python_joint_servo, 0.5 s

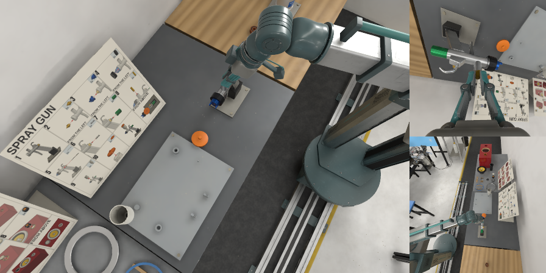R joints 70 99 92 92 -1 -79 1, 291 -672 227, 11 -33 -94, 95 32 0, 10. Torso joints 655. Base. Camera 653 -533 856, -27 -16 -95, -51 86 0
arm.servo_j([1.223, 1.729, 0.092, 0.092, -0.011, -1.378, 0.023])
arm.gripper.move(0.010)
torso.move(0.655)
base.move(0.000, 0.000, 0.000)

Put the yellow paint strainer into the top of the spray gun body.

arm.servo_j([1.223, 1.723, 0.091, 0.091, -0.011, -1.370, 0.023])
arm.gripper.move(0.022)
